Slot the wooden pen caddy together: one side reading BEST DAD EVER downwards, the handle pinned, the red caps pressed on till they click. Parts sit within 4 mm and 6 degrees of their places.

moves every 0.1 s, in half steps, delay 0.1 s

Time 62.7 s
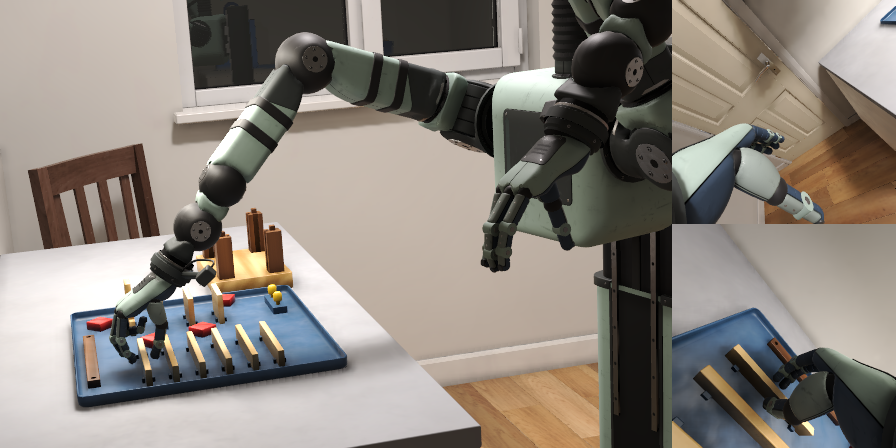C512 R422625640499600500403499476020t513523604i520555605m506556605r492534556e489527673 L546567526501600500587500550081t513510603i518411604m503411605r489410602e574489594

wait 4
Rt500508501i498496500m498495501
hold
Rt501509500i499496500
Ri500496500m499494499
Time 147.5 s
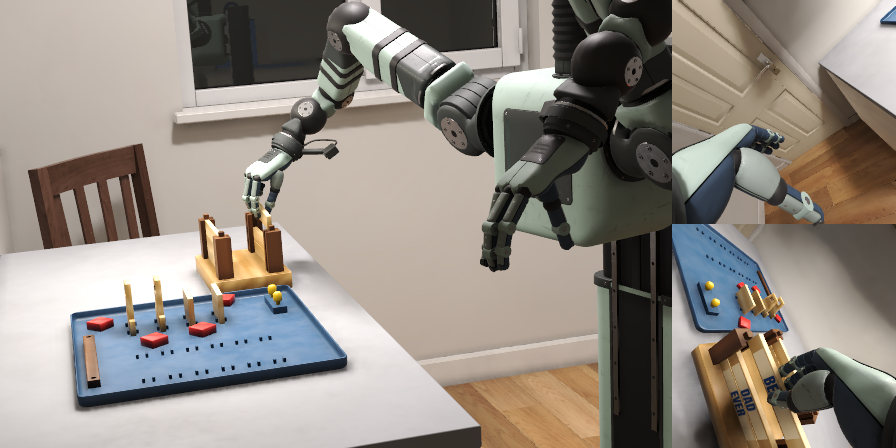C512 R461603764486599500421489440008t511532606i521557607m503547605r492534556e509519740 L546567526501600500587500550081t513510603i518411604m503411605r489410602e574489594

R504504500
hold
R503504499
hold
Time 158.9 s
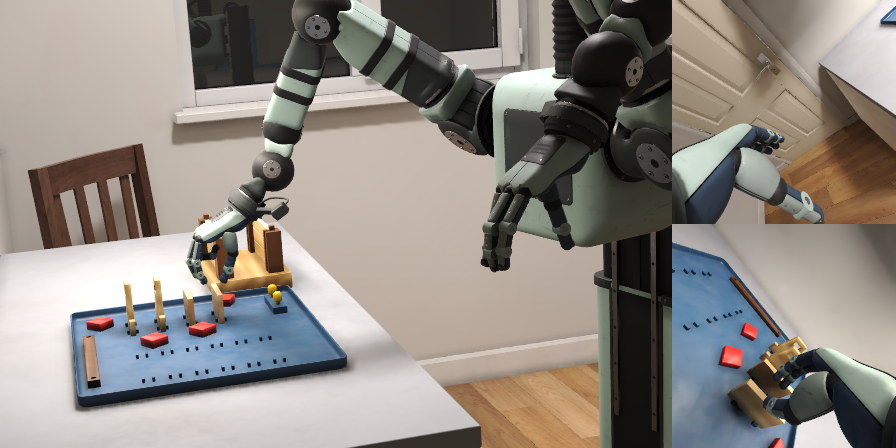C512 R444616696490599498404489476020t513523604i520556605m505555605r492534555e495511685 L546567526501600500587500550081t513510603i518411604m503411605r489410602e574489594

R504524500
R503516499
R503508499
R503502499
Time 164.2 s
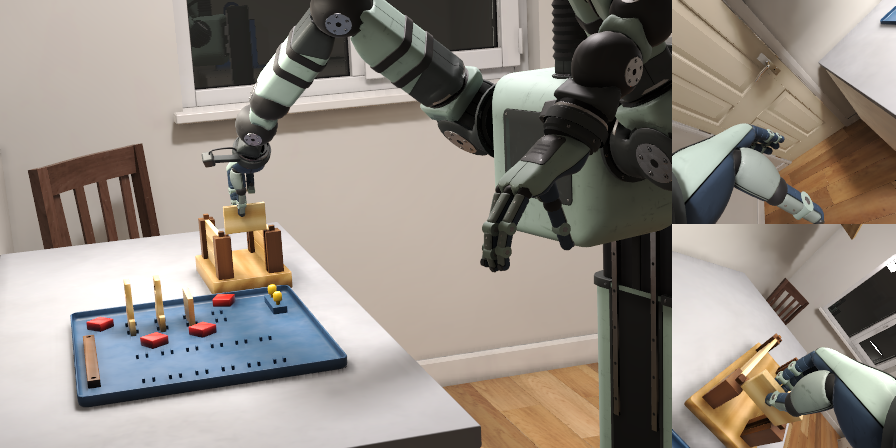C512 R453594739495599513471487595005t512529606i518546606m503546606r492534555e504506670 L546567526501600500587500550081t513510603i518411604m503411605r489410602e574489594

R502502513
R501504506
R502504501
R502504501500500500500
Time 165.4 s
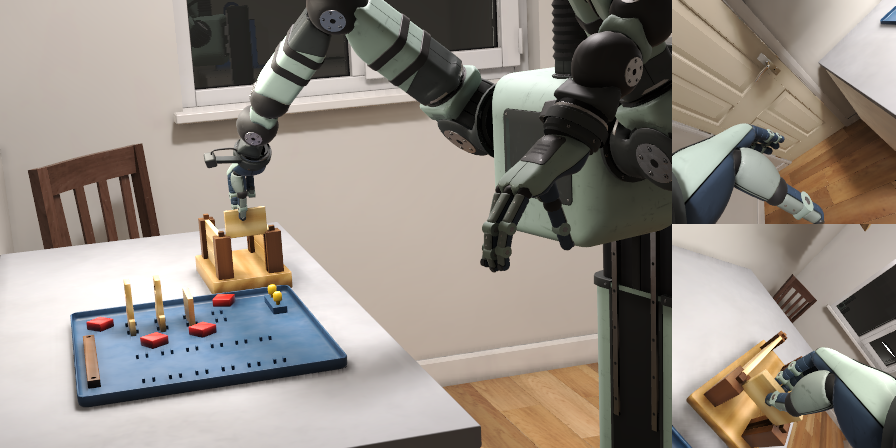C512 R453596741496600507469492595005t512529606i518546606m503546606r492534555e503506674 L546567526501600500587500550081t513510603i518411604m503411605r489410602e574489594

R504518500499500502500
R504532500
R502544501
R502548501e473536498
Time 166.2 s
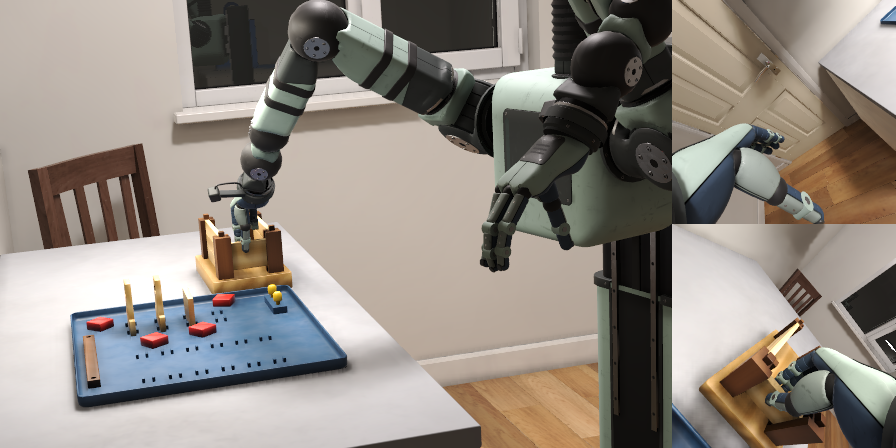C512 R454613741495600507469492595005t512529606i518546606m503546606r492534555e494516674 L546567526501600500587500550081t513510603i518411604m503411605r489410602e574489594

R502512501
R502506501
hold
hold
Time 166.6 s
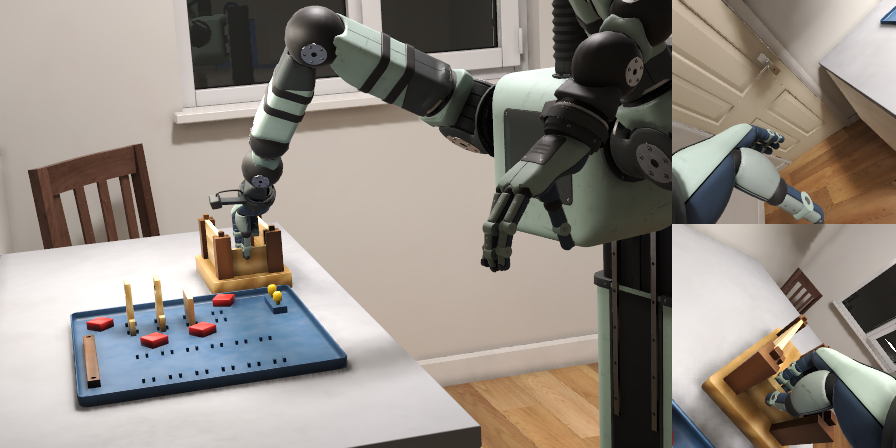C512 R454614741495600507469492595004t512529606i518546606m503545606r492534555e494517675 L546567526501600500587500550081t513510603i518411604m503411605r489410602e574489594

hold
Rt498492500i500504501m500505500
Rt499493499
Ri499504501m501505500
Rt499492499i499504501m500505500
Rt499497499i500504500m500505499
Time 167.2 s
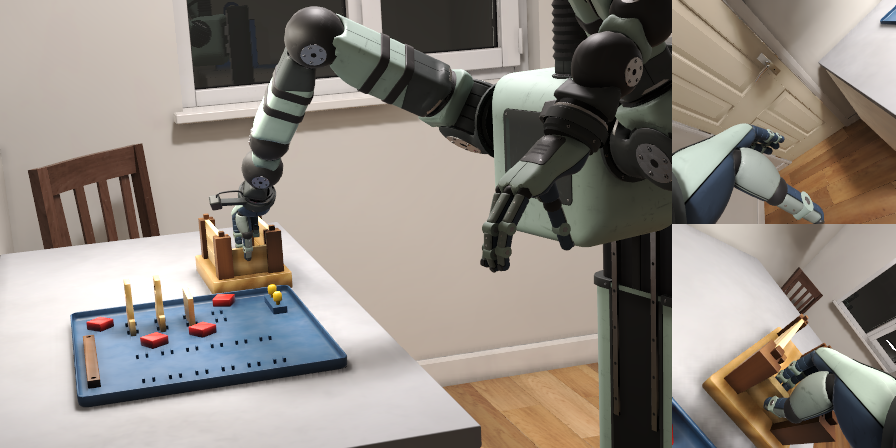C512 R454615741495600507469492595015t511522605i517550607m504550606r492534555e493517675 L546567526501600500587500550081t513510603i518411604m503411605r489410602e574489594

Rt499500500i500504501m500505500
Ri501504500m500504500
Rt500502500i500504500
Rt500502500i500504500
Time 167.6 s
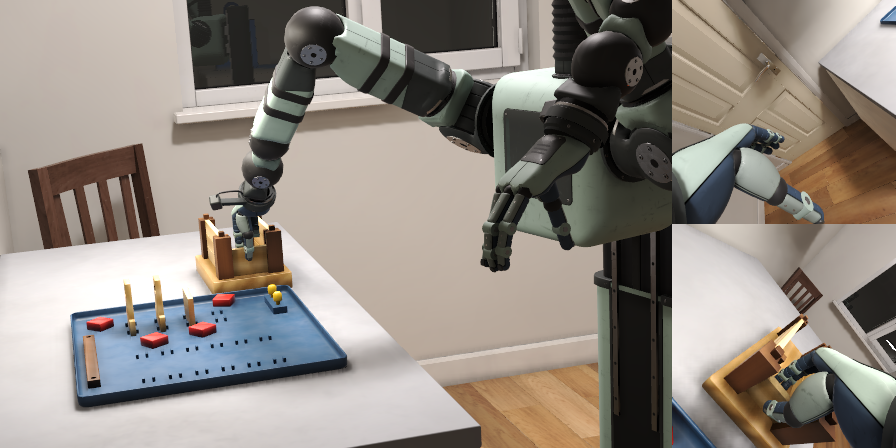C512 R454615741495600507469492595022t510521605i518555608m503556605r492534555e493517675 L546567526501600500587500550081t513510603i518411604m503411605r489410602e574489594

Ri500504500
Ri500504500
Ri500504500
R503496499t502501500i502496498m502499500
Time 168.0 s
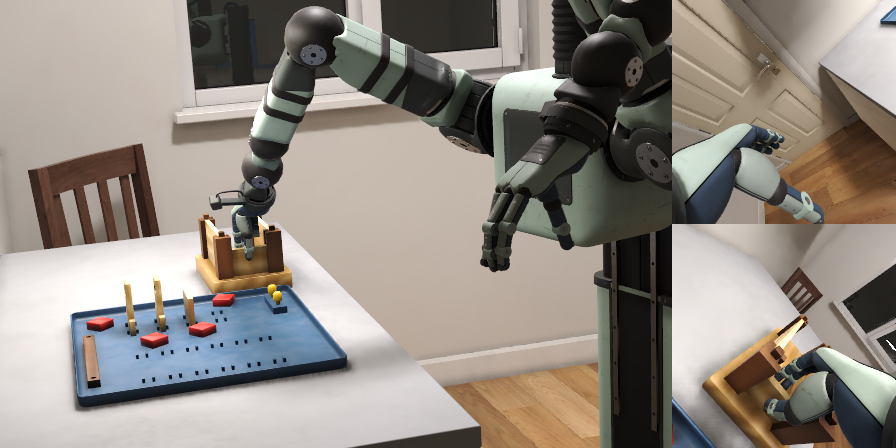C512 R454615741495600507469492595023t510522604i517560607m503556605r492534555e493517675 L546567526501600500587500550081t513510603i518411604m503411605r489410602e574489594

R503486499
R502472501i502496498
R500452500500496500500
R494434494500492500500
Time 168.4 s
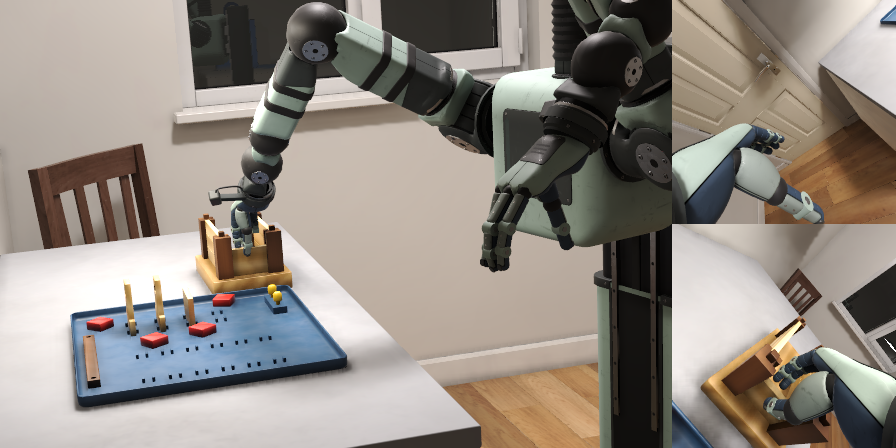C512 R453610741495600507469492595020t512523605i520555605m505556605r492534555e496513674 L546567526501600500587500550081t513510603i518411604m503411605r489410602e574489594

R481420481500480500500
R468420468502466501500
R461438460502458501500
R458462453500454500500
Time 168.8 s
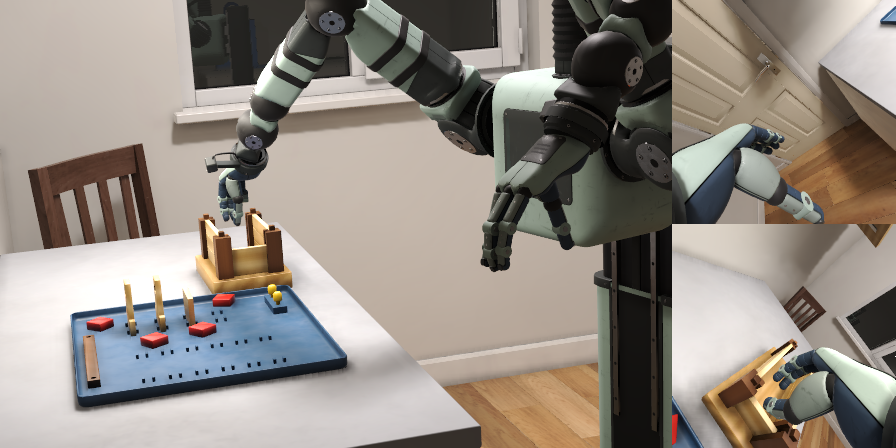C512 R448594736494600507451491587020t512523605i520556605m505556605r492534555e505504673 L546567526501600500587500550081t513510603i518411604m503411605r489410602e574489594

R461482453500454500500
R465494450502452501500
R470502446502452501500e498502499
R473508444500452500500e494506501
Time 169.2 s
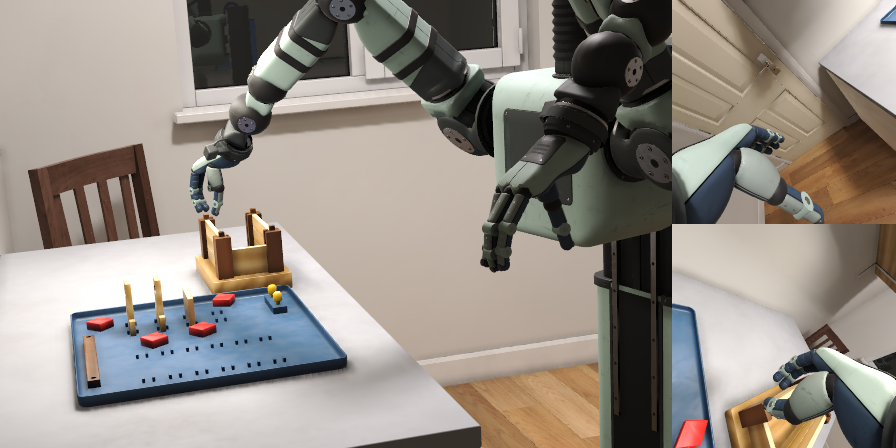C512 R439591725492600505423491564020t512523605i520556605m505556605r492534555e506502673 L546567526501600500587500550081t513510603i518411604m503411605r489410602e574489594

R478514444500452500500
R482518445502452501500
R487522445501454503500
R492526444499454502500
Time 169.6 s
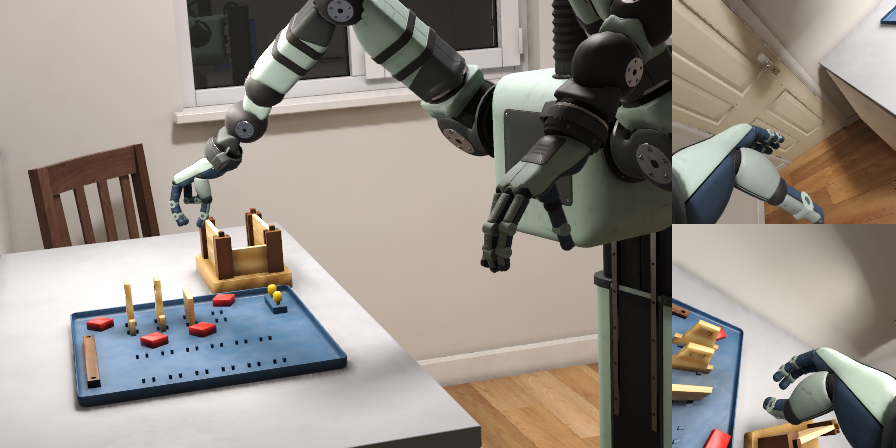C512 R433595713491600503406490531020t512523605i520556605m505556605r492534555e505503675 L546567526501600500587500550081t513510603i518411604m503411605r489410602e574489594

R497530444500454500500
R500534446500454500500
R504536451500458500500
R506534459501464503500
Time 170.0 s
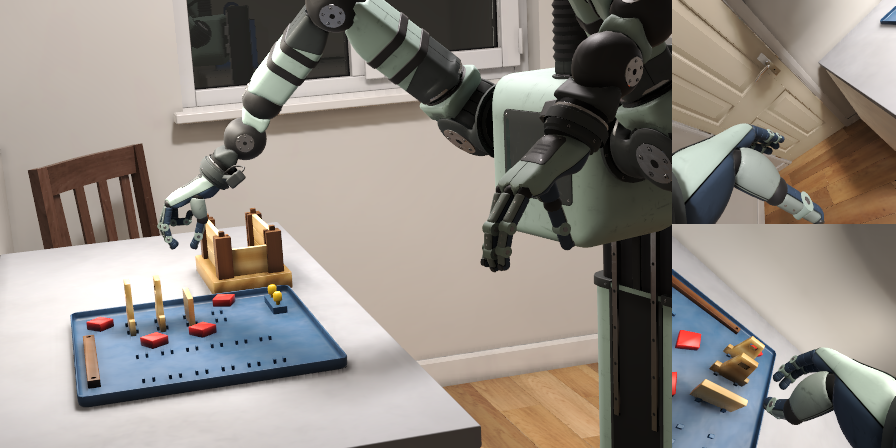C512 R432602700490600499401490497020t512523605i520556605m505556605r492534555e500506678 L546567526501600500587500550081t513510603i518411604m503411605r489410602e574489594

R508534467499470502500
R507532476500478500500
R506528487500488500500
R505522496500494500500
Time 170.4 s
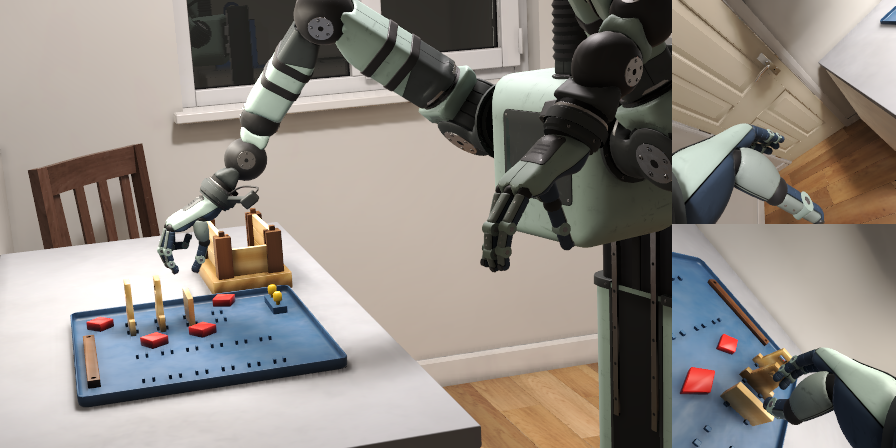C512 R433610693490599498403489477020t512523605i520556605m505556605r492534555e496511681 L546567526501600500587500550081t513510603i518411604m503411605r489410602e574489594

R503510499
hold
hold
hold
R501510503500502500500
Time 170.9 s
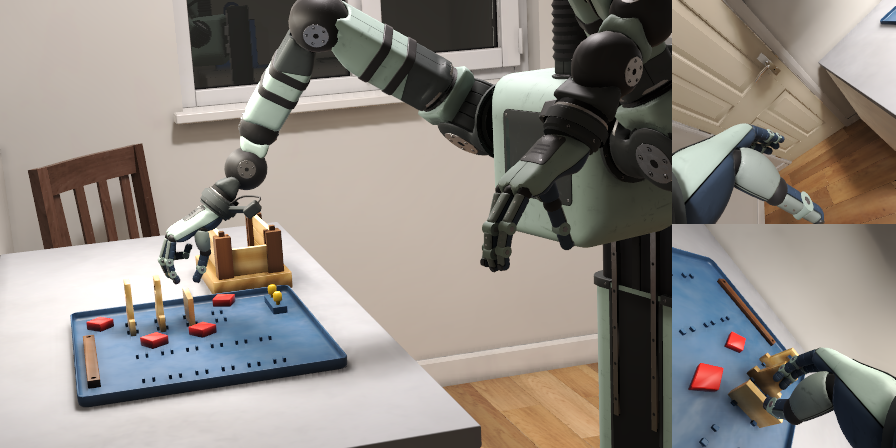C512 R433612693490599497404490475020t512523605i520556605m505556605r492534555e495512681 L546567526501600500587500550081t513510603i518411604m503411605r489410602e574489594

R501522503
R501528503
R501528503
R502522501
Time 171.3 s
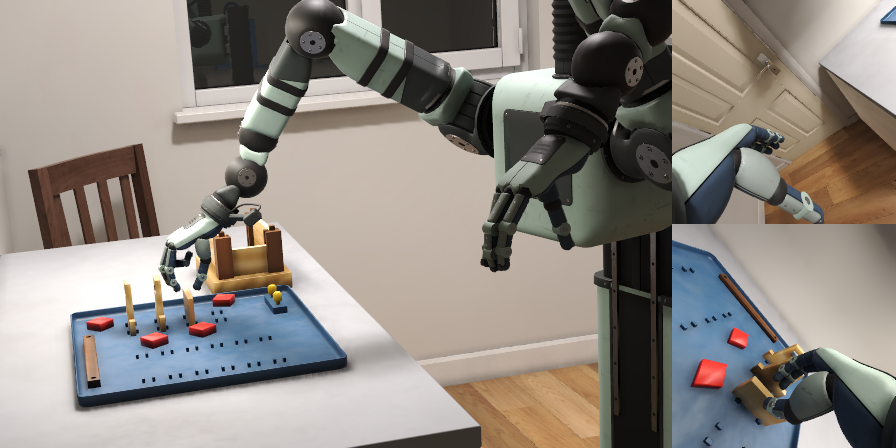C512 R433617694490599498403490476020t512523605i520556605m505556605r492534555e492516682 L546567526501600500587500550081t513510603i518411604m503411605r489410602e574489594

R503514499
R503506499
hold
hold
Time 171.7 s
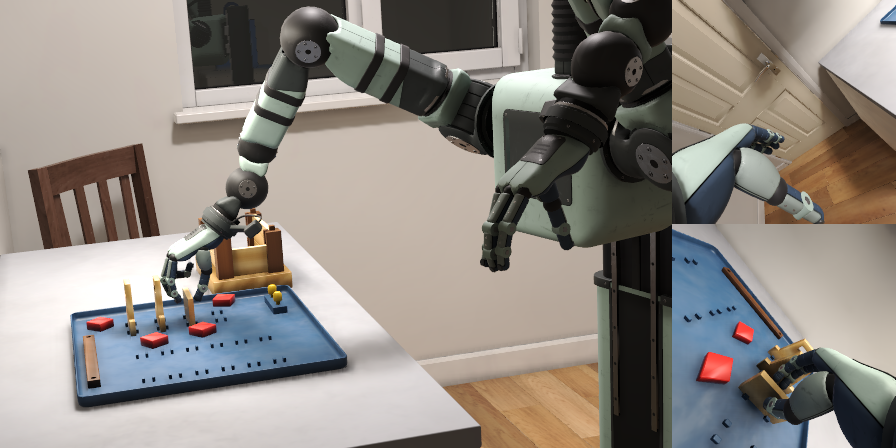C512 R433620694490599498403490476020t512523605i520556605m505556605r492534555e491518682 L546567526501600500587500550081t513510603i518411604m503411605r489410602e574489594

Rt501506500i498496500m498495500
Rt501509500m498495501
Rt501509500i499496500
Ri500496500m499495500
Ri500496500m500494499
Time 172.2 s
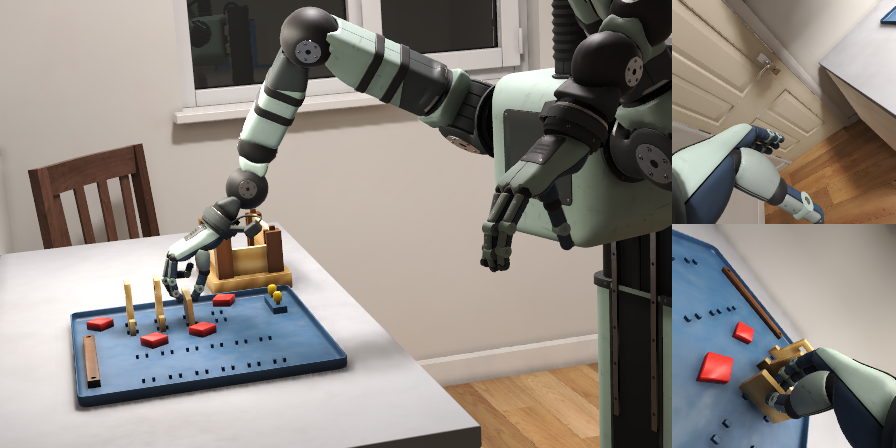C512 R433620694490599498403490476008t513531605i518552605m503551606r492534555e491518682 L546567526501600500587500550081t513510603i518411604m503411605r489410602e574489594

Rt500503500i499496500m500493499
Rt500506499i499496500m500493498
Rt500509497i499496499m500492496
Rt499509497i500496500m501491496
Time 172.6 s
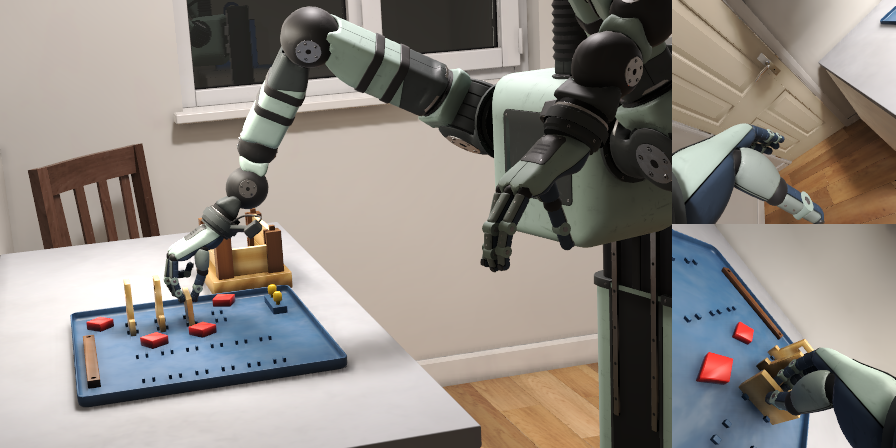C512 R433620694490599498403490476005t513530606i518549606m503548607r492534555e492518682 L546567526501600500587500550081t513510603i518411604m503411605r489410602e574489594

Rm501491496
Rt499511496i500496499m502491495
hold
hold
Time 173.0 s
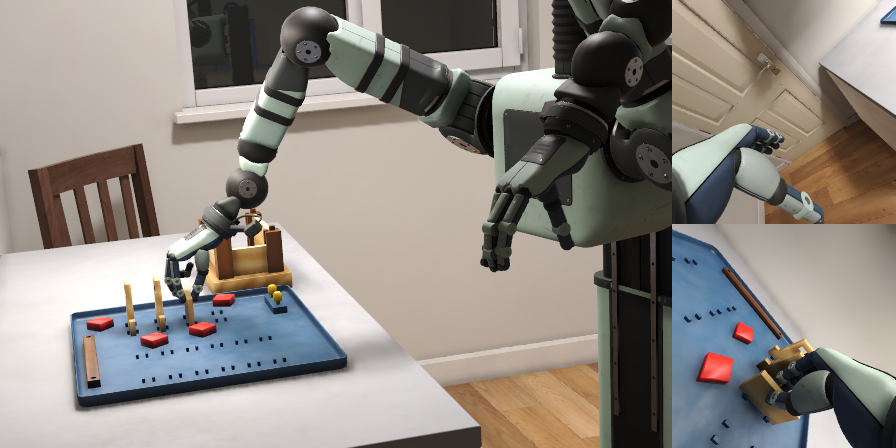C512 R433620694490599498404490476004t513530605i518547606m504546606r492534555e492518682 L546567526501600500587500550081t513510603i518411604m503411605r489410602e574489594

hold
R502484501
R502468501
R504448509502504501500
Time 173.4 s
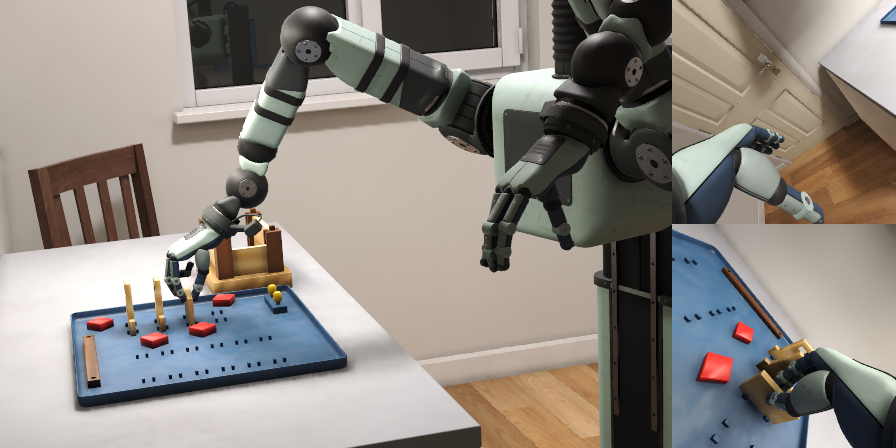C512 R433618694490599498403490476004t513530605i518547606m505546605r492534555e493515682 L546567526501600500587500550081t513510603i518411604m503411605r489410602e574489594

R505432522500512500500
R507424546500524500500e535454496
R508422568500534500500e537456497
R510426583500542500500e534460502
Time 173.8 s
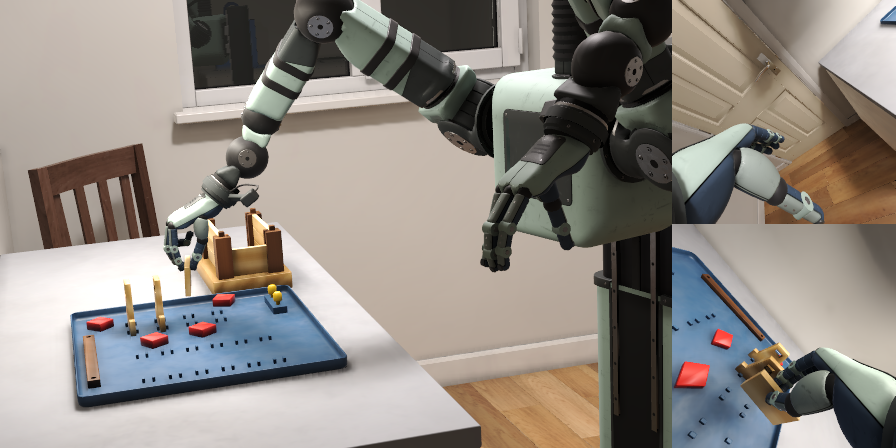C512 R434603701490599499401490489004t513530605i518547606m505546605r492534555e501505681 L546567526501600500587500550081t513510603i518411604m503411605r489410602e574489594

R512436592500546500500e527470505
R510446598500548500500e520478505
R510454598500548500500e514486508
R511460596500548500500e506494509
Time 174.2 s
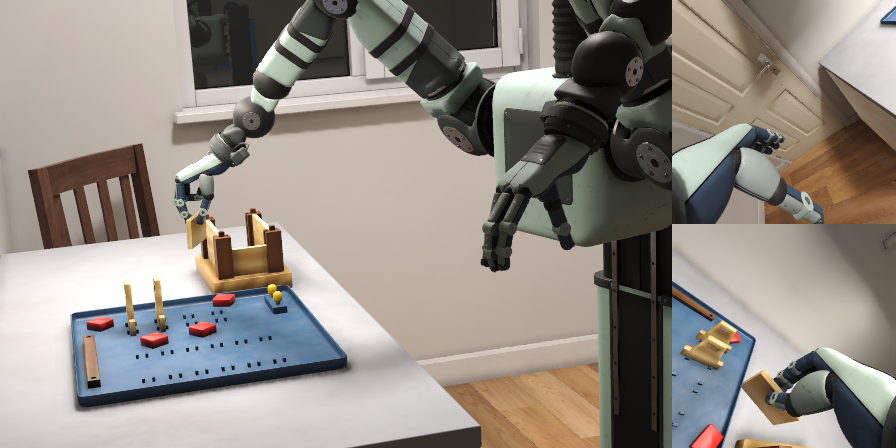C512 R436590722490599502404490524004t513530605i518547606m505546605r492534555e506499683 L546567526501600500587500550081t513510603i518411604m503411605r489410602e574489594

R511464596500548500500
R510470598500548500500
R510476598500550500500
R511482596500550500500
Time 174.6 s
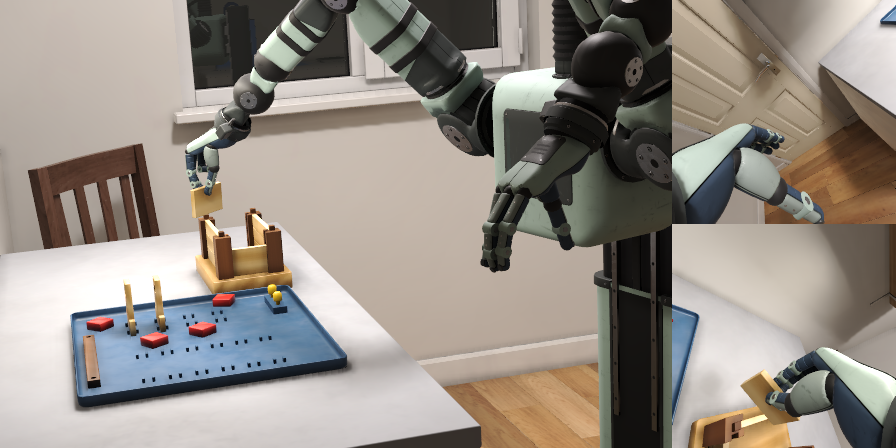C512 R438583744492600505419490558004t513530605i518547606m505546605r492534555e505499687 L546567526501600500587500550081t513510603i518411604m503411605r489410602e574489594

R511486596502548501500
R510492598502548501500
R511500596500548500500
R510514586500542500500
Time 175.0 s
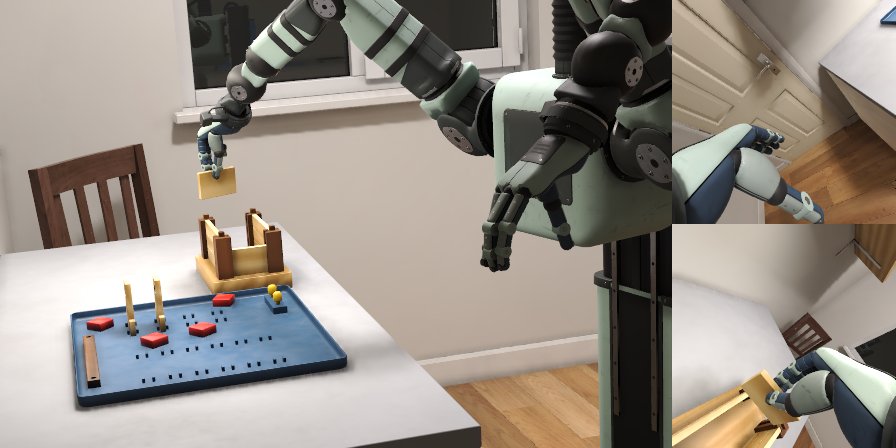C512 R441581765494599508447490584004t513530605i518547606m505546605r492534555e500504695 L546567526501600500587500550081t513510603i518411604m503411605r489410602e574489594

R510524576500536500500
R508534552500526500500
R506540532502518501500
R503534514
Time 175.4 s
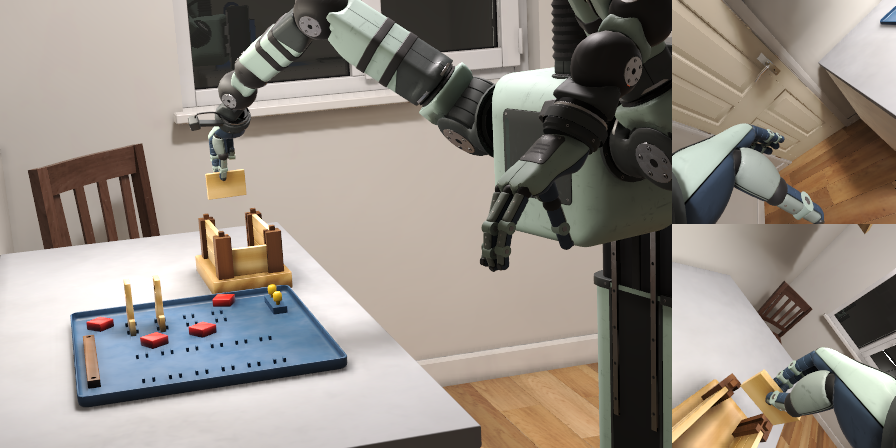C512 R443588780496600509469491595004t513530605i518547606m505546605r492534555e495512703 L546567526501600500587500550081t513510603i518411604m503411605r489410602e574489594

R503522502
R504510498
hold
hold
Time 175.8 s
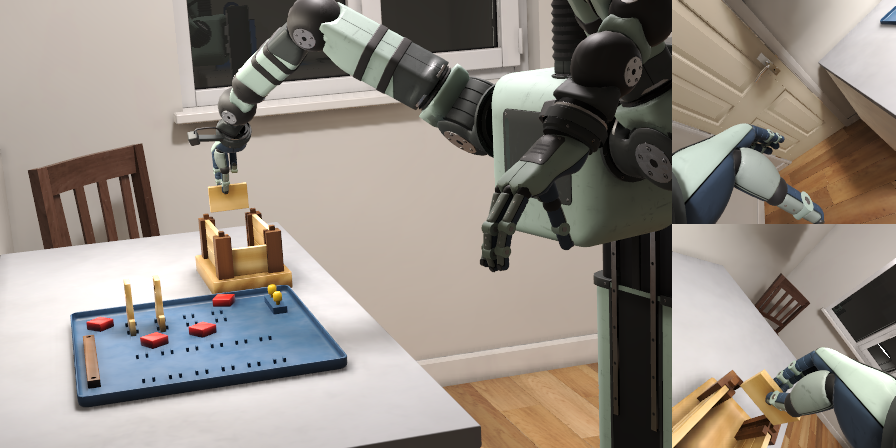C512 R443592781496599510471490595004t513530605i518547606m505546605r492534555e494513704 L546567526501600500587500550081t513510603i518411604m503411605r489410602e574489594

hold
hold
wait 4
R501502498493496500500
R500506500488492500500
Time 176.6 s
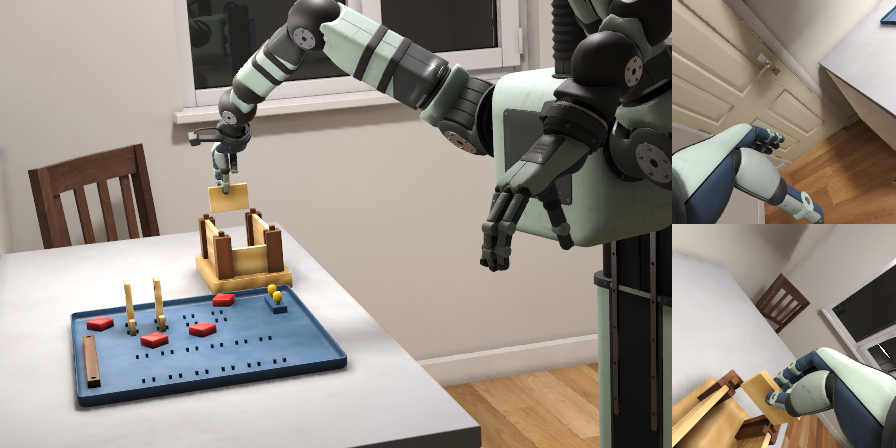C512 R442593781496600507470492595004t513530605i518547606m505546605r492534555e494513705 L546567526501600500587500550081t513510603i518411604m503411605r489410602e574489594

R503506502
R504506500
R503506499
R502504501
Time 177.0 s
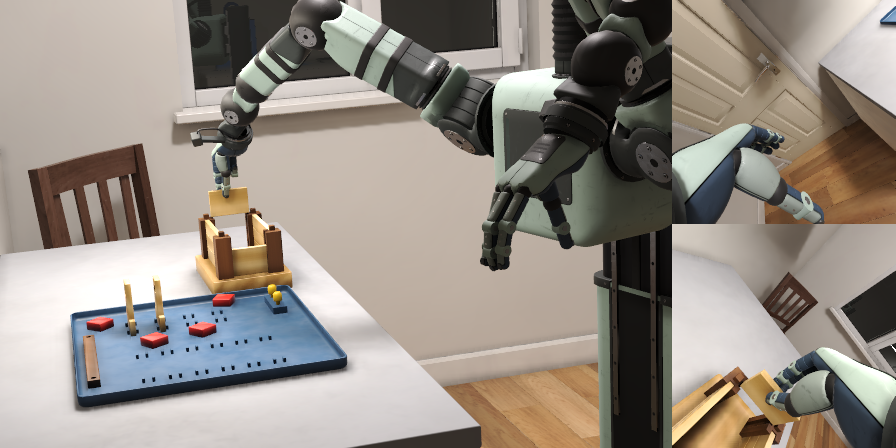C512 R443595781496600504468495594004t513530605i518547606m505546605r492534555e494513707 L546567526501600500587500550081t513510603i518411604m503411605r489410602e574489594

R502504501
R503504499
R503502499
R503500499
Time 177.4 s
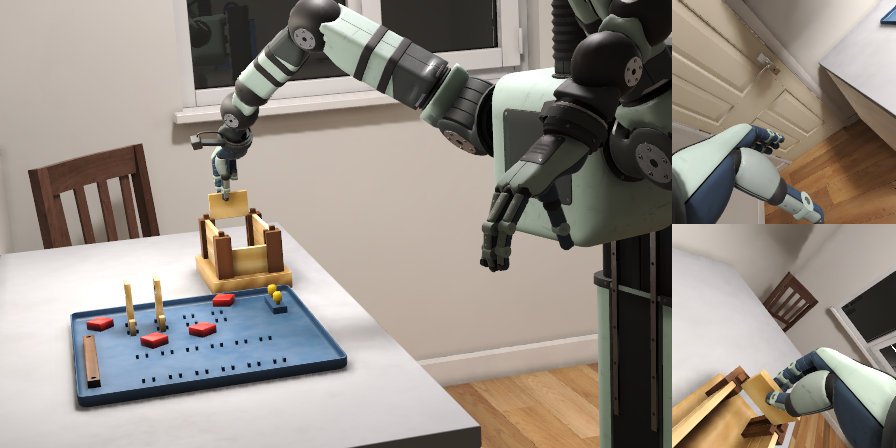C512 R442596781496600504468495594004t513530605i518547606m505546605r492534555e494514707 L546567526501600500587500550081t513510603i518411604m503411605r489410602e574489594

hold
hold
R504508500498500499500
R504518500
R504532500
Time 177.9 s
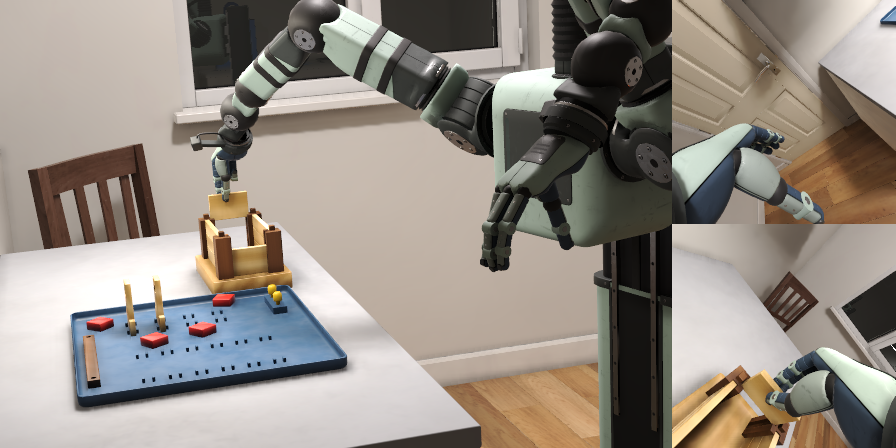C512 R443598781497600504468495594004t513530605i518547606m505546605r492534555e493515708 L546567526501600500587500550081t513510603i518411604m503411605r489410602e574489594

R503542499499500502500
R503548499
R503550499e483534501
R503542499
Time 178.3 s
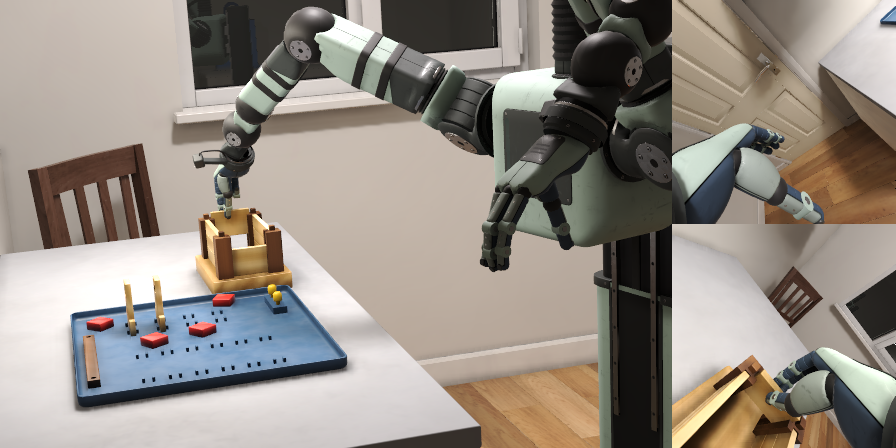C512 R443607782496600503468496594004t513530605i518547606m505546605r492534555e490521709 L546567526501600500587500550081t513510603i518411604m503411605r489410602e574489594

R504532498
R503520499
R503510499
R503504499
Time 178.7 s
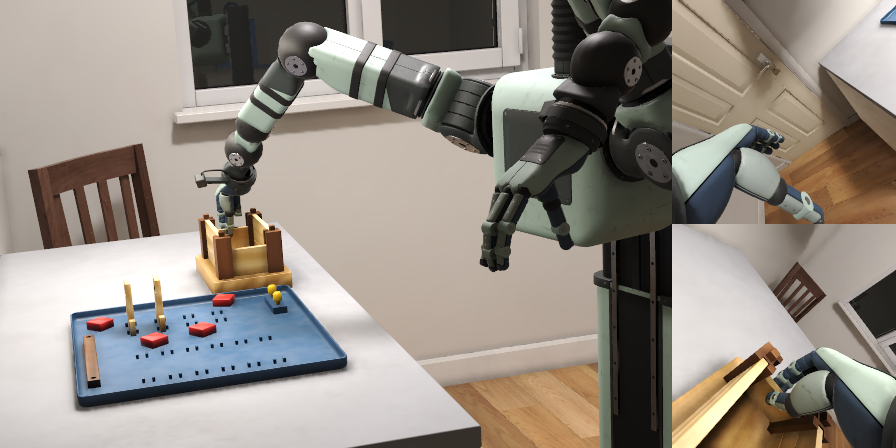C512 R443614782496600504468495594004t513529605i518547606m505546605r492534555e489525710 L546567526501600500587500550081t513510603i518411604m503411605r489410602e574489594

R503504499
R503504499
hold
Rt497493500i500504501m501505500
Rt498493499i499504500
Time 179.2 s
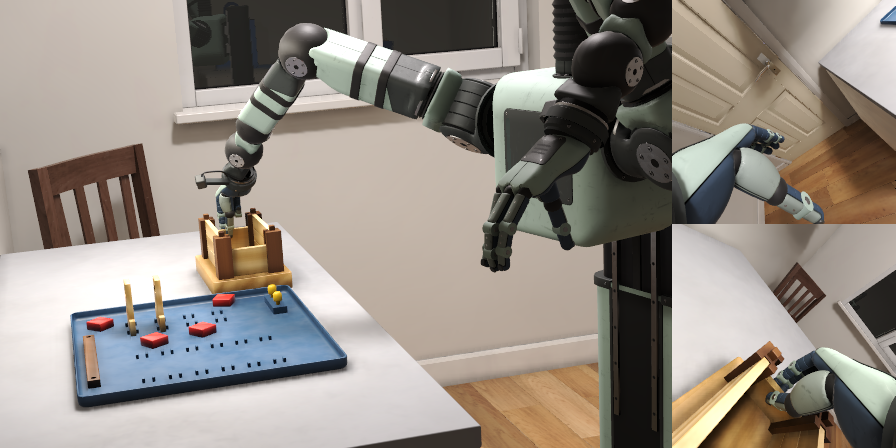C512 R443614782496600504468495594004t513529605i518547606m505546605r492534555e489525710 L546567526501600500587500550081t513510603i518411604m503411605r489410602e574489594

Ri499504500
Rt499491499i500504500m500505499
Rt499496500i500504500m499505500
Rt499499500i501504500m498506500
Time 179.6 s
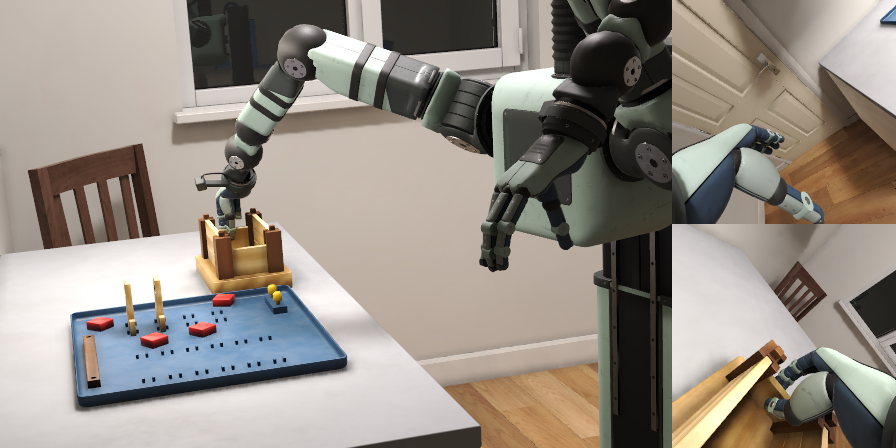C512 R443615782496600503468496595019t510521604i517552606m506552604r492534555e489525710 L546567526501600500587500550081t513510603i518411604m503411605r489410602e574489594

Rt499502500i500504500m498504501
Rt500503500
Rt500502500i500501499
hold
